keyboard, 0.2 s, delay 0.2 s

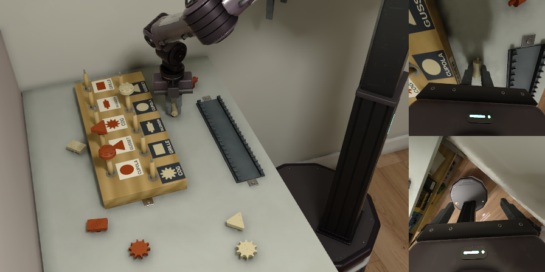R 235 799 1444, 0 100 0, 48 0 88, 110. L -87 963 1131, 0 100 0, 100 0 8, 18. Base. Camera 1788, 0 69 72, 100 0 0

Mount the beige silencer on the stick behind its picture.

L> a17 r27 s17 q3 x17
